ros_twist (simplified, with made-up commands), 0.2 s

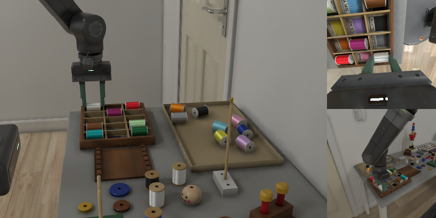R 391 122 47, 0 0 -100, -100 4 0, 42. Base. Camera 357 -985 471, 20 90 -38, 98 -22 1

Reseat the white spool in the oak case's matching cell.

twist: {linear: {x: 0.001, y: -0.002, z: -0.006}, angular: {x: 0.00, y: 0.00, z: 0.00}}
gripper: {position: 0.039}
cmd_vel: {linear: {x: 0.000, y: 0.000}, angular: {z: 0.00}}
